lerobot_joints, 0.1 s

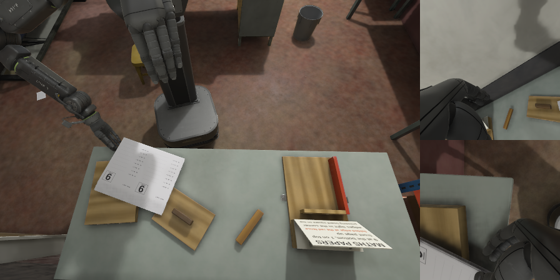R joints 20 76 -68 113 15 -22 -139, 433 -300 769, 82 51 -24, -13 -24 -96, 24, tips 13 21 104, 18 58 106, 3 58 105, -10 58 102, -23 60 92. L joints 143 10 -120 79 113 -68 60, 550 0 1250, 0 0 -100, -100 0 0, 81, tips 13 10 103, 18 -89 104, 3 -90 105, -11 -90 102, -24 -88 86. Torso joints 714. Base. Camera 830 36 1484, -41 6 -91, 24 97 -4
{"right_j1.pos": 20.2, "right_j2.pos": 76.2, "right_j3.pos": -68.1, "right_j4.pos": 113.2, "right_j5.pos": 15.1, "right_j6.pos": -21.9, "right_j7.pos": -139.4, "right_grip.pos": 29, "right_thumb_x.pos": 12.5, "right_thumb_y.pos": 21.5, "right_thumb_z.pos": 104.4, "right_index_x.pos": 17.6, "right_index_y.pos": 57.7, "right_index_z.pos": 105.7, "right_middle_x.pos": 3.4, "right_middle_y.pos": 57.7, "right_middle_z.pos": 105.2, "right_ring_x.pos": -10.4, "right_ring_y.pos": 58.0, "right_ring_z.pos": 102.3, "right_little_x.pos": -23.1, "right_little_y.pos": 59.9, "right_little_z.pos": 91.6, "left_j1.pos": 143.4, "left_j2.pos": 10.1, "left_j3.pos": -120.0, "left_j4.pos": 79.2, "left_j5.pos": 112.6, "left_j6.pos": -67.9, "left_j7.pos": 60.3, "left_grip.pos": 100, "left_thumb_x.pos": 12.7, "left_thumb_y.pos": 10.3, "left_thumb_z.pos": 103.3, "left_index_x.pos": 17.7, "left_index_y.pos": -89.0, "left_index_z.pos": 104.3, "left_middle_x.pos": 3.3, "left_middle_y.pos": -89.5, "left_middle_z.pos": 105.2, "left_ring_x.pos": -10.5, "left_ring_y.pos": -90.1, "left_ring_z.pos": 102.1, "left_little_x.pos": -23.6, "left_little_y.pos": -87.9, "left_little_z.pos": 85.7, "t1.pos": 714.0, "forward.pos": 0.0, "left.pos": 0.0, "turn_left.pos": 0.0}

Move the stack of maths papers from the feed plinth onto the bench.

{"right_j1.pos": 24.2, "right_j2.pos": 72.7, "right_j3.pos": -69.7, "right_j4.pos": 111.1, "right_j5.pos": 19.4, "right_j6.pos": -24.0, "right_j7.pos": -143.4, "right_grip.pos": 30, "right_thumb_x.pos": 12.6, "right_thumb_y.pos": 21.2, "right_thumb_z.pos": 104.5, "right_index_x.pos": 17.6, "right_index_y.pos": 57.6, "right_index_z.pos": 105.1, "right_middle_x.pos": 3.4, "right_middle_y.pos": 57.5, "right_middle_z.pos": 105.3, "right_ring_x.pos": -10.5, "right_ring_y.pos": 58.5, "right_ring_z.pos": 102.3, "right_little_x.pos": -23.1, "right_little_y.pos": 59.8, "right_little_z.pos": 91.6, "left_j1.pos": 143.4, "left_j2.pos": 10.1, "left_j3.pos": -120.0, "left_j4.pos": 79.2, "left_j5.pos": 112.6, "left_j6.pos": -67.9, "left_j7.pos": 60.3, "left_grip.pos": 100, "left_thumb_x.pos": 12.7, "left_thumb_y.pos": 10.3, "left_thumb_z.pos": 103.3, "left_index_x.pos": 17.7, "left_index_y.pos": -89.0, "left_index_z.pos": 104.3, "left_middle_x.pos": 3.3, "left_middle_y.pos": -89.5, "left_middle_z.pos": 105.2, "left_ring_x.pos": -10.5, "left_ring_y.pos": -90.1, "left_ring_z.pos": 102.1, "left_little_x.pos": -23.6, "left_little_y.pos": -87.9, "left_little_z.pos": 85.7, "t1.pos": 713.9, "forward.pos": 0.0, "left.pos": -0.1, "turn_left.pos": 0.0}
